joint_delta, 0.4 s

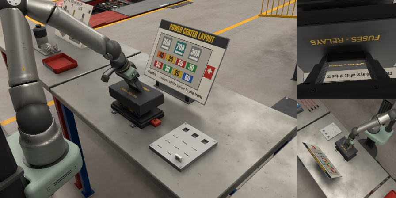R joints -61 29 -83 132 66 32 124, 478 -80 137, 43 -10 -90, 22 98 -1, 69. Torso joints 522. Base. Camera -341 -796 767, 66 52 -54, 59 -80 -5

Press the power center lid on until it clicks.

R525497533507525483475490
